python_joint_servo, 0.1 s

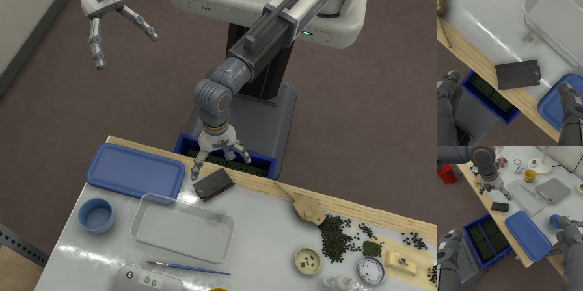R joints 35 108 5 49 -101 8, 490 -259 357, 44 60 -67, 84 -53 8, 126, tips 0 -75 146, 12 74 147, -12 74 147. L joints -22 86 128 -14 -81 152, 599 9 117, 17 19 -97, 62 -78 -4, 126, tips 0 75 145, 12 -74 147, -12 -74 147. Torso joints 632. Camera 1039 67 1039, -47 -7 -88, -27 96 6
right.servo_j([0.615, 1.879, 0.005, 0.859, -1.756, 0.138])
right.gripper.move(0.126)
right.move_thumb(0.000, -0.075, 0.146)
right.move_index(0.012, 0.074, 0.147)
right.move_middle(-0.012, 0.074, 0.147)
left.servo_j([-0.387, 1.502, 0.128, -0.245, -1.415, 2.650])
left.gripper.move(0.126)
left.move_thumb(0.000, 0.075, 0.145)
left.move_index(0.012, -0.074, 0.147)
left.move_middle(-0.012, -0.074, 0.147)
torso.move(0.632)

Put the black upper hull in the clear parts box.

left.servo_j([-0.429, 1.458, 0.138, -0.281, -1.385, 2.860])
